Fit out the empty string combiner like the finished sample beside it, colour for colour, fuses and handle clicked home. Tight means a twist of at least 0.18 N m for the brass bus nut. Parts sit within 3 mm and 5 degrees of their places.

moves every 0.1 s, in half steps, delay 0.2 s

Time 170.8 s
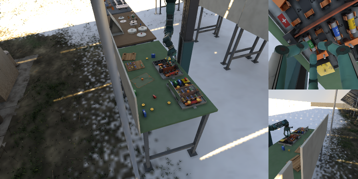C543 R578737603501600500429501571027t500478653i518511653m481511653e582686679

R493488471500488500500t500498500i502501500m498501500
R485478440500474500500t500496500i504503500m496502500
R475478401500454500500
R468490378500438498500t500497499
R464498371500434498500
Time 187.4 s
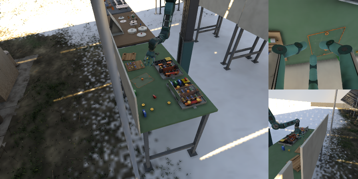C543 R516732592477591467503466406033t500475652i521512653m478513652e566681651

R437498523552430484500
R437498527532424485500
R436500533515412494500
R433500537504402498500
R429502538500400498500
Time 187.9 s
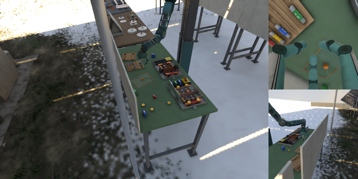C543 R501732599498600500562501421033t500475652i521512653m478513652e553672637

R423506538498400498500
R417516537498400500500
R424528534498410500500
R443542526498430500500
R466540514498454502500
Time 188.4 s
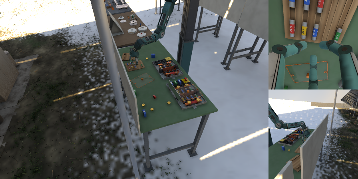C543 R481734609500600501600500498033t500475652i521512653m478513652e551676648

R487524505498478502500
hold
hold
hold
hold
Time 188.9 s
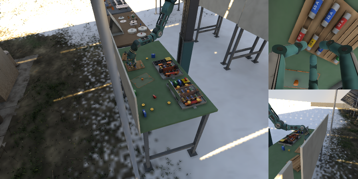C543 R475741611500600501596500526033t500475652i521512653m478513652e547675652

Rt500501500i498499499m501499500
Rt500507497i490494495m509495496
Rt500501500i498499500m501499500
Rt500508497i490494496m510494496
R500508500t500498501i504503502m497502502
R502526500t500498502
